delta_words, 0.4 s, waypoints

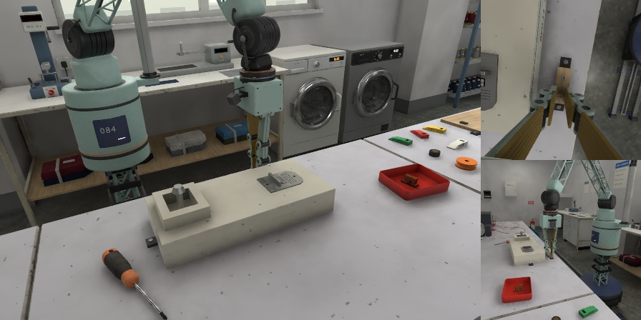R 32 420 809, -1 100 0, -43 0 91, 18. Camera 461, -2 45 89, 100 5 0

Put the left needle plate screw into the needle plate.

R right 0 tipaway 0 close 18
